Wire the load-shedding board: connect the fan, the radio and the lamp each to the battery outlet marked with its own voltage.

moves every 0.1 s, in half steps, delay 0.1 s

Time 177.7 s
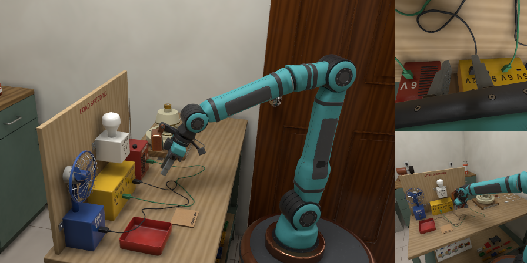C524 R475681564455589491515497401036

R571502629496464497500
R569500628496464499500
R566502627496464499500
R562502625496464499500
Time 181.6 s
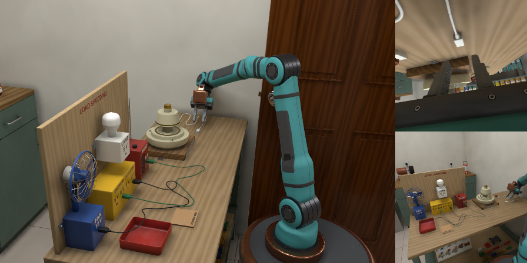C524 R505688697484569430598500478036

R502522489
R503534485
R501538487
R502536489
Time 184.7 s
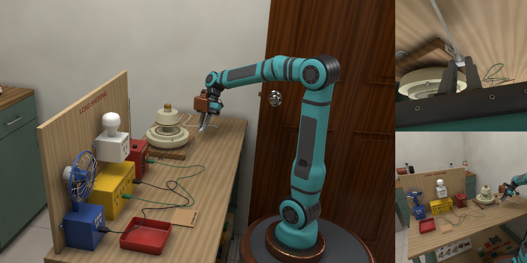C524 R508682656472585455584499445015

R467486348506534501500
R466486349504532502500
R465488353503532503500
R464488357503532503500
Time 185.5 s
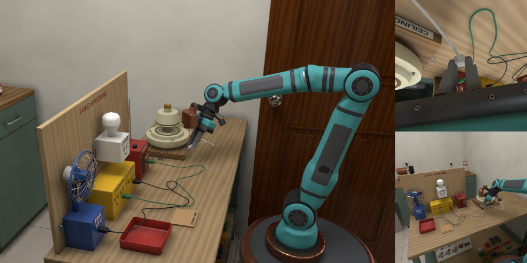C524 R495679604457587475555504417015

R451498375500528507500
R446498373500528509500
R444500371498528508500
R441500368499528508500
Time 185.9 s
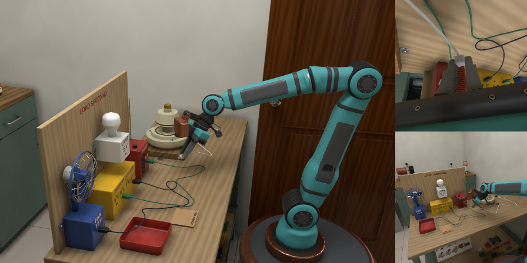C524 R486679582450585485539506408015

R440504363498530510500
R437506358498530512500
R436506353496530513500
R436508352495530513500
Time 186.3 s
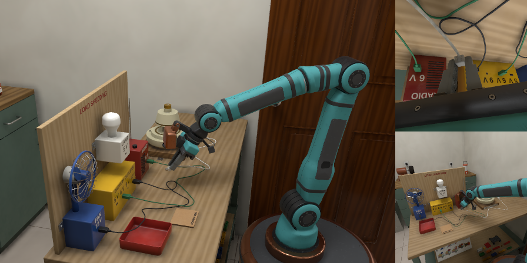C524 R475680558443582494520507402015

R435508352496532513500
R436508355496532514500
R438506363495530516500
R445506377494530518500
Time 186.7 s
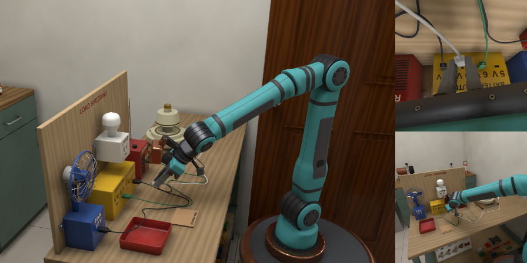C524 R464682531437577505500506400015

R452506399492526516500
R458508421493524517500
R462512450495518513500
R466518473497512509500
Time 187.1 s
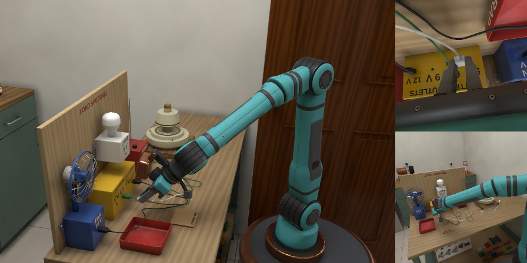C524 R455684513431571513483502401015

R468518492
R474518501498502502500
R482512504
R491508504
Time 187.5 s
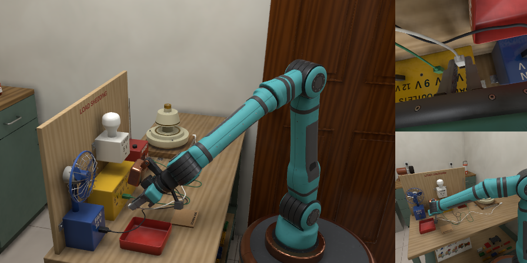C524 R449688511429569515480500402015

hold
hold
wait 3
R503498504
R503496505
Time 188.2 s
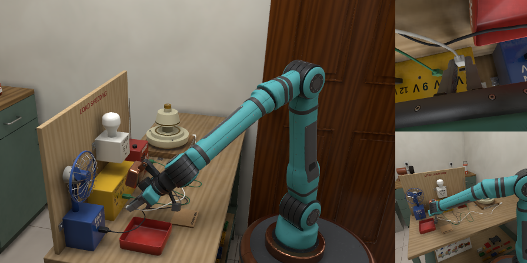C524 R448689512429569515480500402015

hold
hold
hold
R493494506
R485492507498502500500
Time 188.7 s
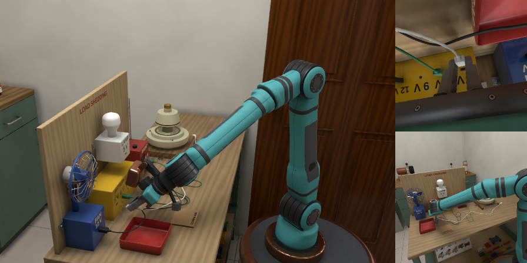C524 R448689512429569515480500402015

R480492510498502498500
R479492508
R481494508
R483494506
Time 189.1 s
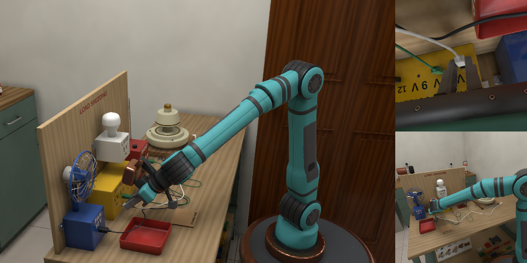C524 R444688514430570515479499402015

R487496505
R489496505
R489498505
R487498505
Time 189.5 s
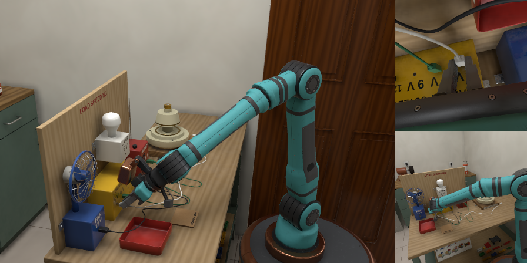C524 R442688514430570515479499402015

R483498506
R479498507
R477498505
R475498506
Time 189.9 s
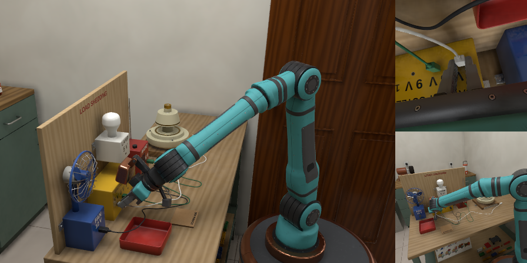C524 R441688514431571515479500402015

R479498505
hold
R491498504
R498498502
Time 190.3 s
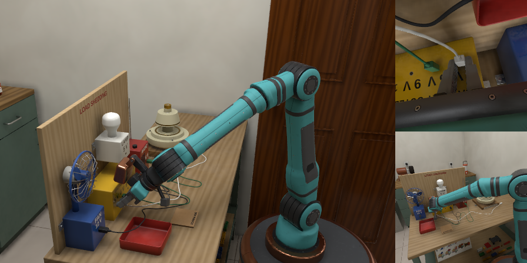C524 R440688515431571515479500402015

R502498502
R504498501
hold
hold
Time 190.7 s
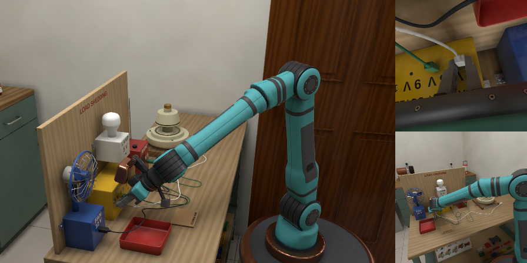C524 R440688515430570515479499402015

R502498502500500500521
hold
hold
hold
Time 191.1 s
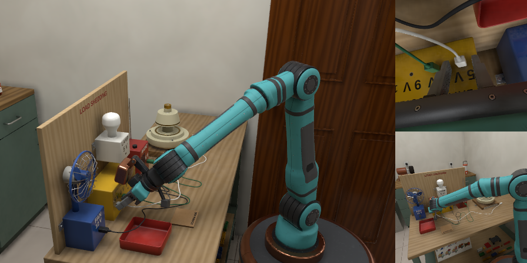C524 R440688515430570515479499402036

R506492501
R510490500
R520480500
R534466497
R548456504500502500500
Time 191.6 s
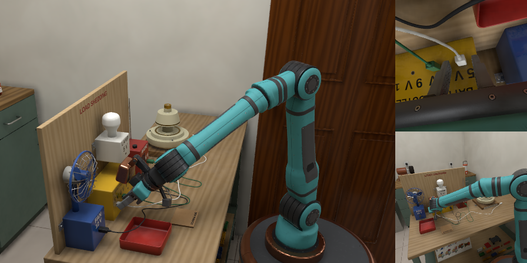C524 R441687514430570515479499402036

R557454518498504498500
R564462550495510495500
R566476582494514493500
R566488614492518492500
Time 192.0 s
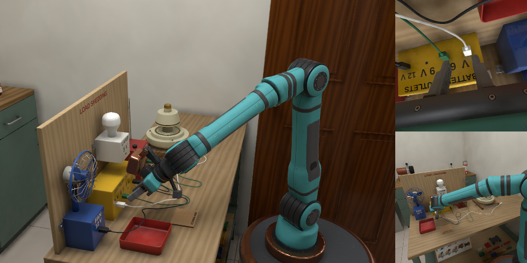C524 R452679519432571516475498403036

R569496633491520490500
R572498643490522488500
R574498646492524488500
R575498649494524489500
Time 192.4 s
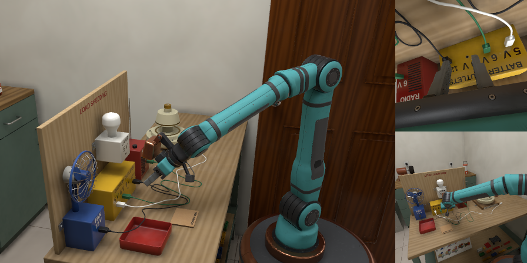C524 R464678543438576519464494407036

R573498649494524490500
R573498649493524490500
R573498649495526489500
R573498649497526490500
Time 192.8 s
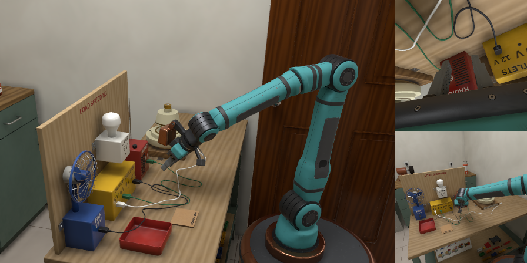C524 R477679569446581524450492414036

R573498650497526490500
R571498650497526492500
R567498651497526492500
R564498653498526491500
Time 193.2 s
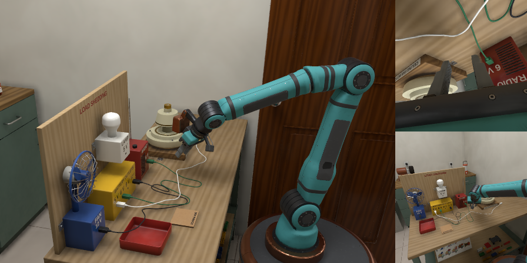C524 R490679596455584529437493423036

R559498655498526491500
R552496656500526492500
R547496657501526493500
R542496658501528493500
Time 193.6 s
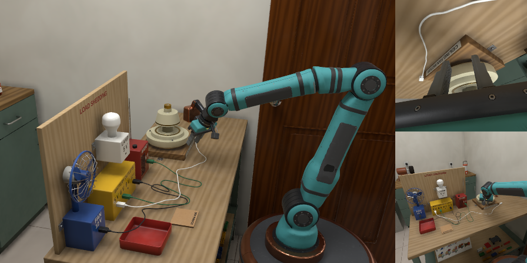C524 R500679624464587534425495434036

R540496660502528494500
R536498652504526495500
R533500636508524499500
R525504607515518503500
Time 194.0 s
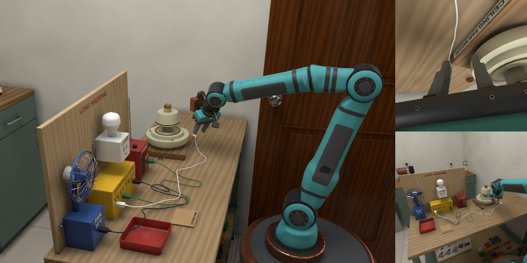C524 R506679651473588539416497447036

R515506575522512506500
R508508546525508509500
R503508524524504511500
R499506511519502508500
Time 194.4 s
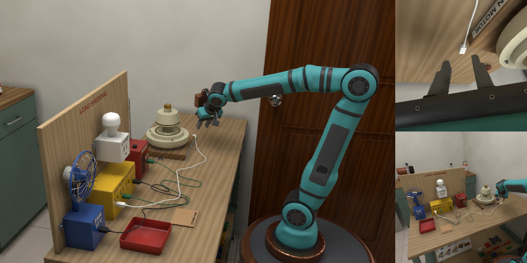C524 R509681664473582551412500453036

R498504504512500507500
hold
hold
hold
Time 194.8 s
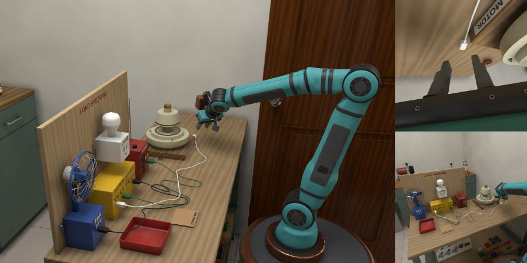C524 R509682665470577556412500453036

hold
hold
R501498498
R502500496
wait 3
R498498508500502500500
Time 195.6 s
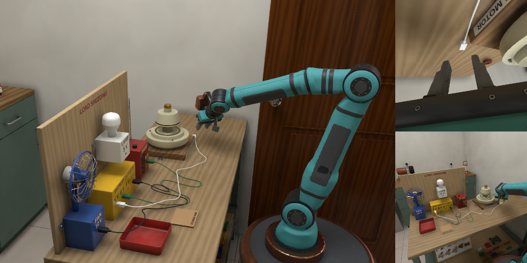C524 R509682665470577556412500453036

R492500519500506500500
R484506535500512500500
R478514547503514499500
R475518557503516499500
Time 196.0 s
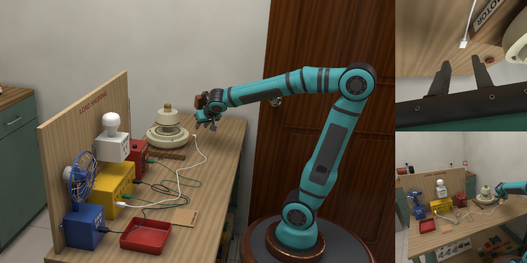C524 R506683670473577558409500458036

R476522557502518501500
R480520546502516501500
R485518533502512501500
R493514519
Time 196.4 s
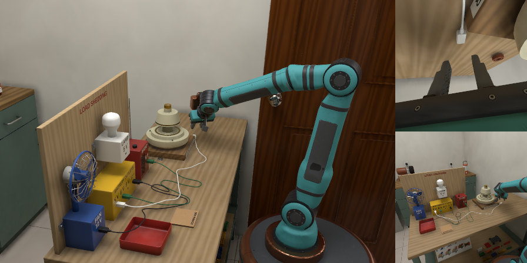C524 R502687679479576561406500467036

R498508512
hold
hold
R501498498
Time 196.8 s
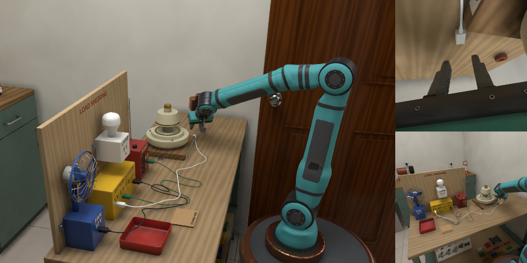C524 R501688680479576562405500468036

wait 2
R501510498
R501524498
R500536500498500499500
R500538500
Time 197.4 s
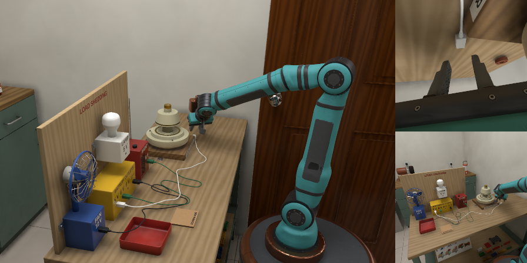C524 R501692680480576561405500468036

R501534498
R503528499
R504518499
R506510500
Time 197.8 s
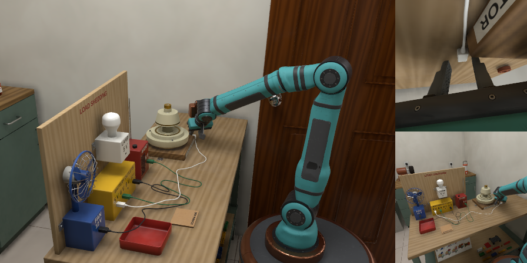C524 R501698680480577561405500468036

R510504501
R514500503
R514498503
R513498500
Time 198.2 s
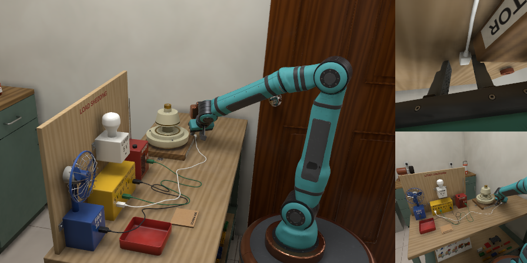C524 R503699681480577561405500468036

R509498497
R507498492
R505498491
R503498491
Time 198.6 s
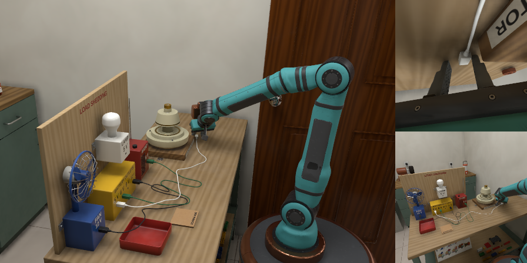C524 R504699680480577561405500468036

hold
R501498496
hold
R501498498500500500464
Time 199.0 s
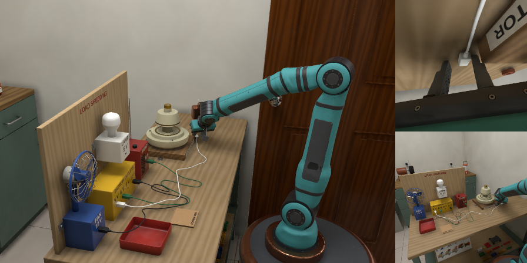C524 R504699679480577561405500468036

hold
hold
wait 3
R506498502
R509498503
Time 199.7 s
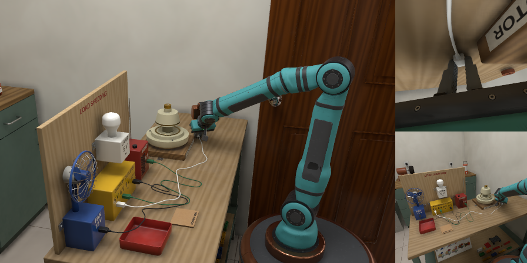C524 R504699679480577561405500468015

R513498504
R512498502
hold
R504498499500502500511
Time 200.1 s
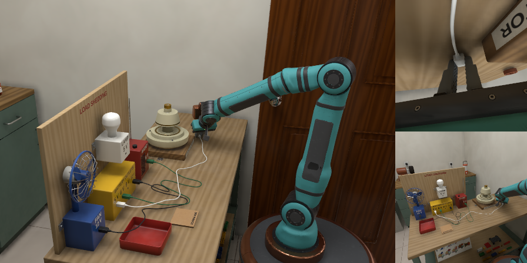C524 R506699680480577561405500468015

hold
hold
hold
R501498498502498501500
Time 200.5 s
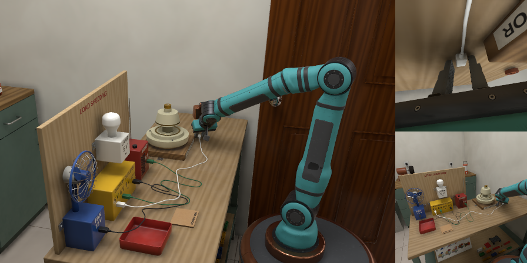C524 R506699680480577561405500469026

R503496497506498502500
R504496495511498504500
R504496493513500506500
R503498492511500506500
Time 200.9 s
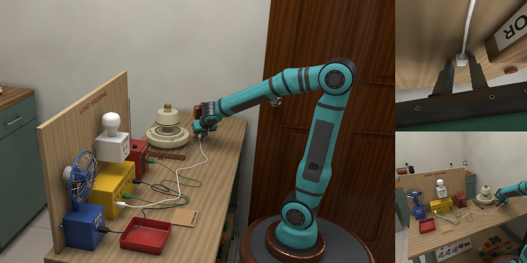C524 R507699679479574564405500468026

R502498494508500503500
hold
R503498499502500501500
hold
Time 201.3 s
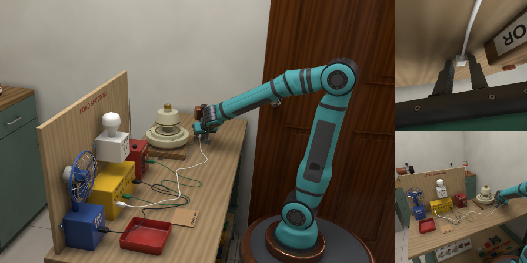C524 R507699679477571567405500468026

hold
R500498500500500500474
hold
hold
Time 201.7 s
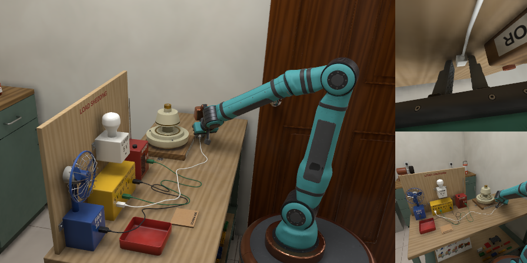C524 R507699679477571567405500468015

hold
R503498499
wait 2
R503492499
R503482499
R503462499
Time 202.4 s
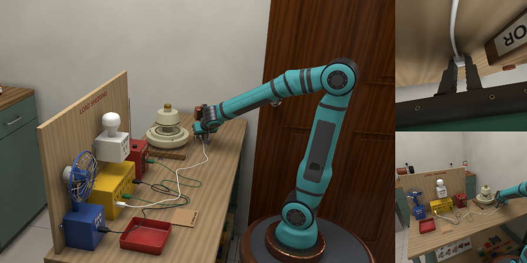C524 R507698679477571567405500468015

R501444498500498500500
R503432492500496500500
R506428483498494499500
R507428467496488499500
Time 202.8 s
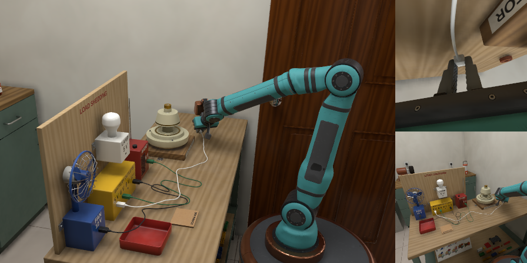C524 R507689678477571567406500467015

R509426450495484496500
R509420426495478496500
R504410406495476496500
R495402384495476498500
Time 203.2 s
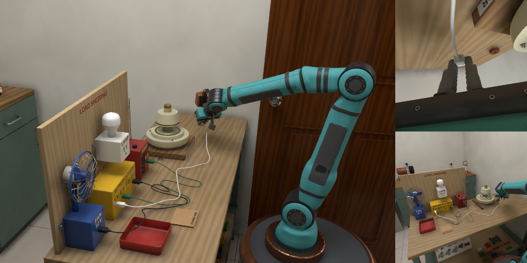C524 R508675668471573562410501457015

R487396370493476496500
R476396360493474496500
R471400357495474497500
R468406355496474500500
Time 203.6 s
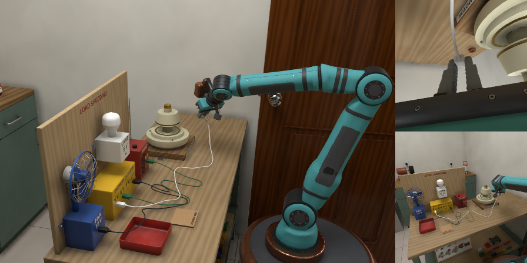C524 R505657645464576555417502444015

R466414354496474499500
R464426354496474499500
R460438355496474499500
R452454357496474502500
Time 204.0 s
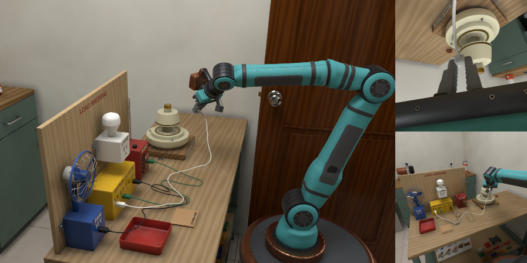C524 R499642619457577547427501431015

R446466358496474501500
R442484360499474501500
R439496363498474501500
R435510362500472503500
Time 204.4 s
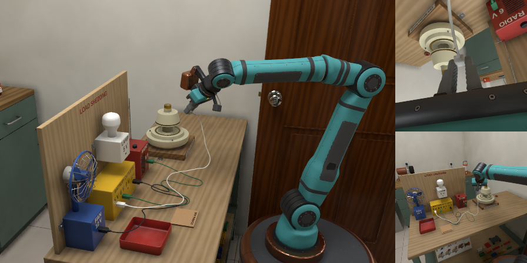C524 R490637594450577539439500421015

R435520362498472504500
R433532362499474506500
R432538363501474506500
R433544365501474506500
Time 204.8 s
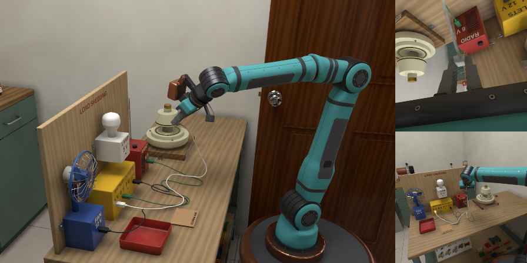C524 R478641569442576531453500412015

R436546367501474506500
R441548377501474506500
R446546390503476507500
R451536414503478508500
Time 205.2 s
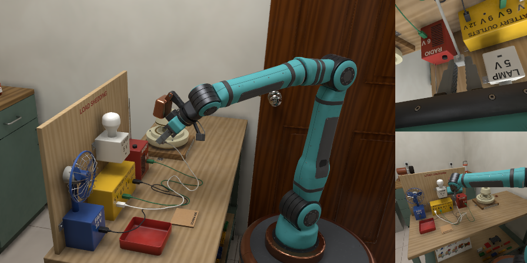C524 R467649546436573522467500406015

R453526433502480506500
R453516462501486504500
R456506481501490504500
R460502497
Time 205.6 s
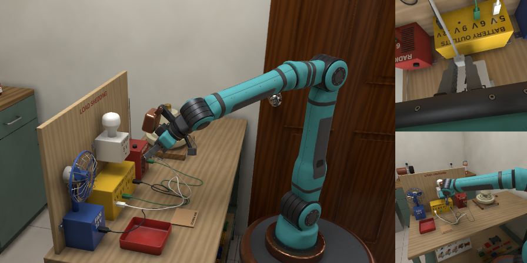C524 R458654535432571516478501403015

R468498503
R479498507
R489496504
R497496503
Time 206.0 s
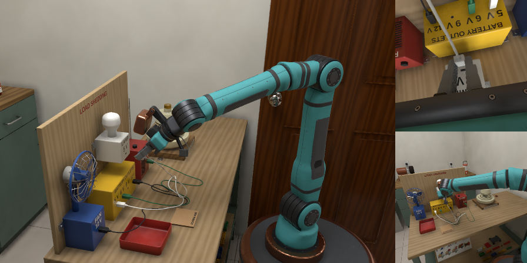C524 R452654535431571515479501402015

hold
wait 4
R503496503
R503496505
hold
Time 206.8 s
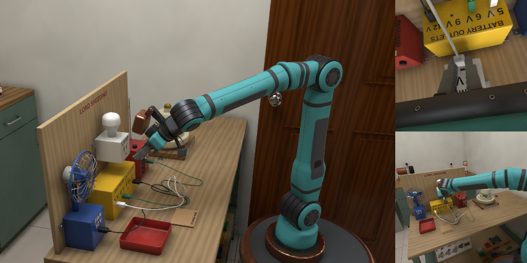C524 R452654536431570515479501402015

hold
hold
R495494503
R487492507498500500500
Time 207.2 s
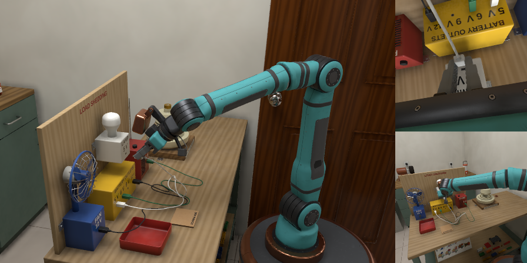C524 R451654536431570515479501402015

R479490509
R479492509
R481494508
R485496507
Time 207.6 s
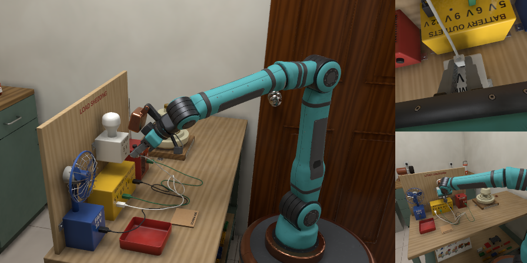C524 R448653537431571515479500402015

R489496504
R491496504
R491496504
R491496504
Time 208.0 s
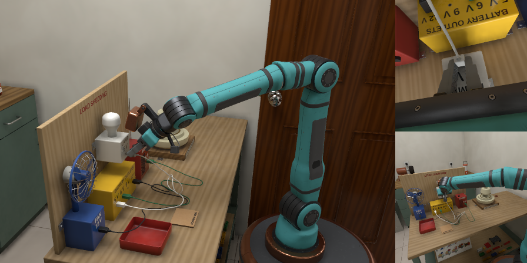C524 R445653538431571515479500402015

R489498504
R483498506
R481498506
R479498507
